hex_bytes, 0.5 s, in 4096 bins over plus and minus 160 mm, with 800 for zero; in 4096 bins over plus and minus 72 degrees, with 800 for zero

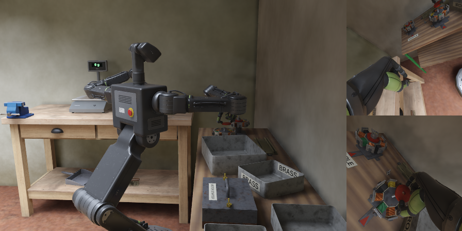R 304 430 1734, 0 100 0, 98 0 22, 29, tips 16 17 107, 16 78 108, 6 45 64, -10 43 57, -21 42 52. L -157 340 2031, 1 100 0, -98 1 -21, 0, tips 15 -36 124, 16 -58 125, 6 -43 75, -10 -40 66, -21 -39 59. Base. Camera 562, 0 21 98, 100 2 0

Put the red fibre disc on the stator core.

8757EA8AE7FC8017ECDAE8008008008008008008008008008008008008008008007FE7FF801800800800FFF800800800800800800800800800800800800800800800800800800
